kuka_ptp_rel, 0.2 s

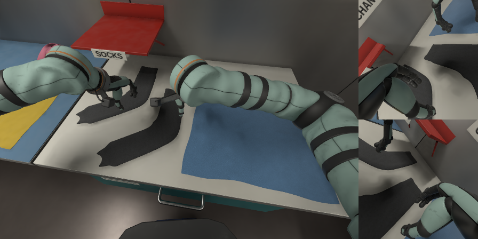R joints 80 37 -54 117 90 -128 127, 496 -27 925, -1 2 -100, 100 2 -1, 48, tips 13 8 105, 18 69 106, 4 70 105. L joints 74 66 -53 119 84 -79 66, 525 141 924, 2 0 -100, -88 48 -2, 49, tips 13 -8 105, 18 -70 106, 3 -69 105. Torso joints 179. Base. Head -3 42. Camera 185 -3 1285, 58 -4 -81, -5 -100 1

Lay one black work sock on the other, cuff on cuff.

R: PTP_REL {A1 2.19, A2 -10.80, A3 -1.69, A4 -13.37, A5 -7.77, A6 4.90, A7 -5.18}
R: GRIP(39.8)
R: SET_thumb({thumb_x 0.0, thumb_y 2.5, thumb_z 0.0})
R: SET_index({index_x 0.0, index_y 2.0, index_z 0.1})
R: SET_middle({middle_x 0.0, middle_y 2.8, middle_z 0.1})
L: PTP_REL {A1 -9.11, A2 9.36, A3 5.21, A4 -2.69, A5 9.73, A6 12.90, A7 -29.82}
L: GRIP(39.9)
L: SET_thumb({thumb_x 0.0, thumb_y -2.4, thumb_z 0.0})
L: SET_middle({middle_x 0.0, middle_y -1.5, middle_z 0.0})
SET_torso({t1 1.2})
